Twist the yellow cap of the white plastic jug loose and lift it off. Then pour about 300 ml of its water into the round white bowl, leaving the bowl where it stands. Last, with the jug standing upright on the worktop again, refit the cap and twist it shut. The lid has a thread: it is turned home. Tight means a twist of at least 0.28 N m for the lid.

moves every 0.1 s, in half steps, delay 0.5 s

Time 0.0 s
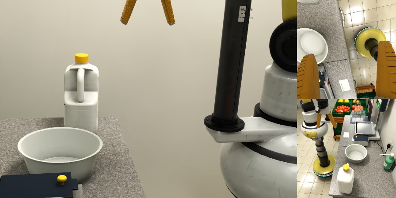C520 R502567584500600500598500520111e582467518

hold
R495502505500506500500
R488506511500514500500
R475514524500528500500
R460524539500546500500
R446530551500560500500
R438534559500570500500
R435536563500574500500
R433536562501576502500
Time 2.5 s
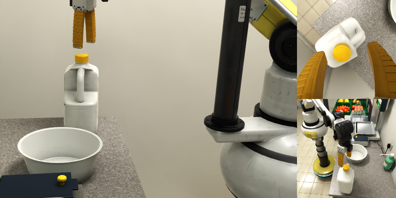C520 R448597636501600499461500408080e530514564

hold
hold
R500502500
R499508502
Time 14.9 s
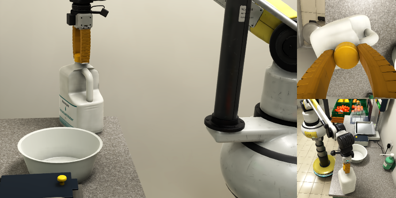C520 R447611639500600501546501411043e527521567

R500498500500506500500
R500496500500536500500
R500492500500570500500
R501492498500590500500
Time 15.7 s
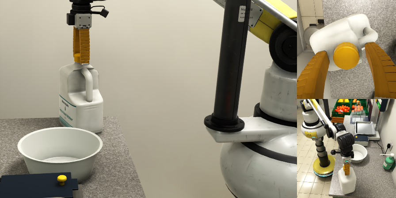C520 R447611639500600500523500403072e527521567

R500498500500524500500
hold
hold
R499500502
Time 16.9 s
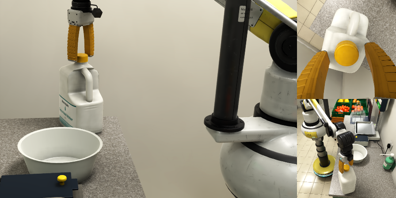C520 R447609639500600500450500413053e528521567

R500514500500490500500
R500516500500452500500
R498514501500410500500
R497514503500396500500
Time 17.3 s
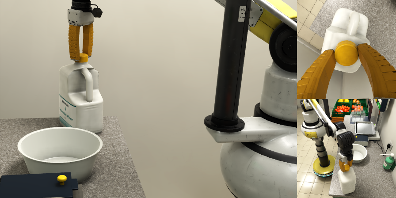C520 R447608639500600500450500413044e528521567

R497514503500410500500
R499514502500446500500
hold
R498514501
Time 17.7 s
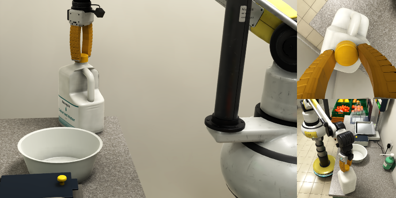C520 R447609639500600500479500402044e528521567

hold
R498514501500504500500
R498514501500534500500
R498514501500572500500
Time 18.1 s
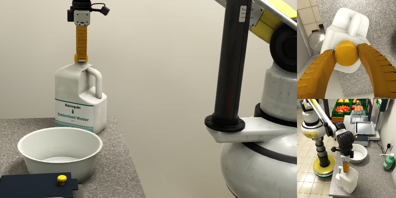C520 R447609639500600500520500402044e528521567

R498516501500600500500
R498518501500596500500
R497518503500522500500
R497520503500436500500
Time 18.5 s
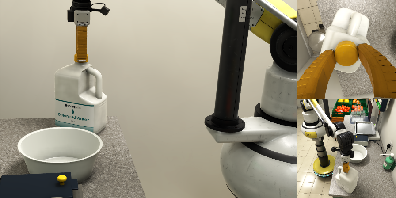C520 R447609639500600500512500401044e528521567

R497522503500386500500
R497524503500374500500
R497524503501382498500
R497526503501398498500
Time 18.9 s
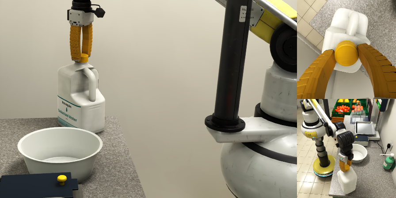C520 R447609639500600500462500407044e527521567

R497526503500438500500
R497524503498474499500
hold
hold
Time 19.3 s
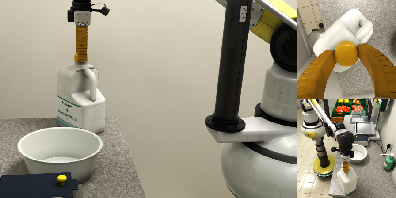C520 R447609639499600500541501409044e527521567

R498514501500450500500
R498506501500402500500
R498504501500380500500
R498504501500378500490
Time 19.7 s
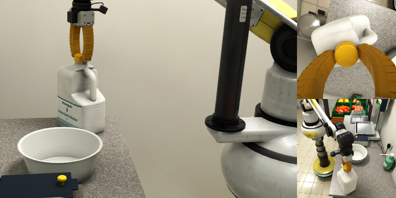C520 R447609639500600500564500423045e527522567

R498506501502374501490
R498506501502378501490
R498506501500374500490
R499506502500378500500
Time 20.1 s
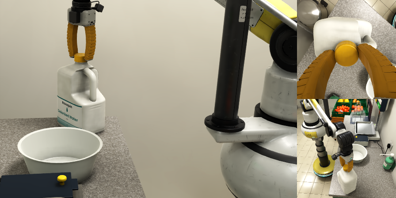C520 R447608639500600500594500466044e528521567

R499506502500378500500
R499506502500374500500
R499506502500378500500
R499506502500376500500
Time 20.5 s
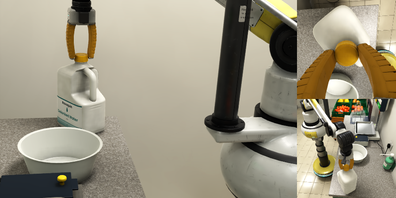C520 R447608639500600500586500552044e527521567

R499506502502378501500
R499504502502374501500
R499504502500374500500
R499504502500376500500
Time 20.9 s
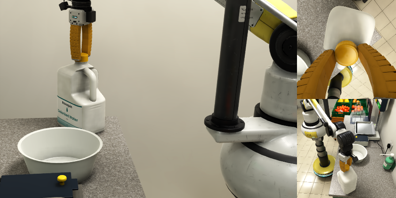C520 R447608639500600500515500599044e527521567

R499504502500376500500
R499504502500378500500
R498502501500374500500
R498500501499384502500
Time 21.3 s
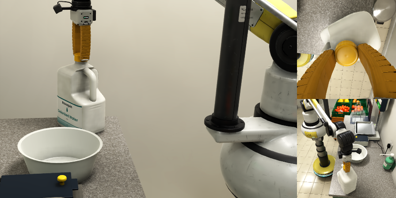C520 R447608639500600500435500576044e528521567

R499494502499426502500
R499484502
R500468500
R500458500
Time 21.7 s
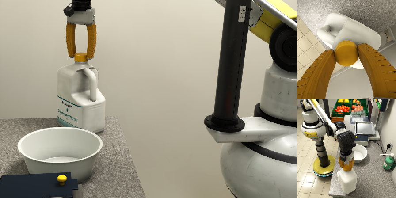C520 R447608639500600500400500498044e527521567

R500460500
R500474500
R500488500
hold
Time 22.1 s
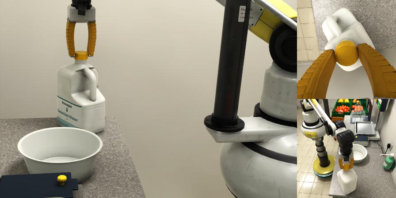C520 R447605639500600500406500466044e528520566

hold
R507502490500502500500
R518504474500508500500
R533504449500518500500
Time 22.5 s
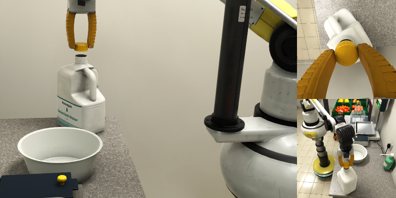C520 R447598639500600500406500466044e529518566

R547506428501526498500
R558512412499530498500
R565520404499534498500
R564536406498536499500
R558558412498538499500
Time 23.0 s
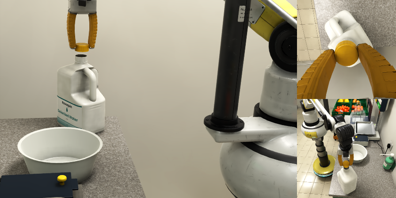C520 R449599636499600500405499470044e532509562

R545584430497538497500
R531604450497536497500
R522616467497532497500
R517618476498528499500
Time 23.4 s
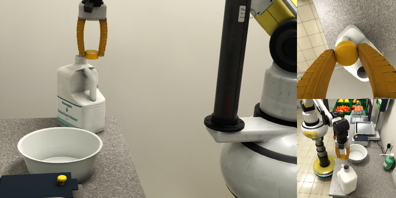C520 R461602618499600501400499492044e540494552

R512618480498526499500
R509618484498526499500
R505620489499524498500
R504618493501522498500
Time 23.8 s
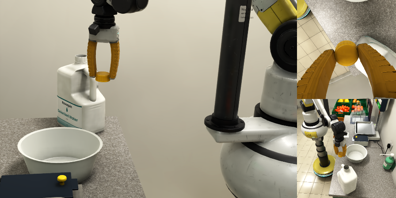C520 R470621604499600501402499518044e537496552

R503608497500518500500
R500592500500514500500
R500566500
R500538500
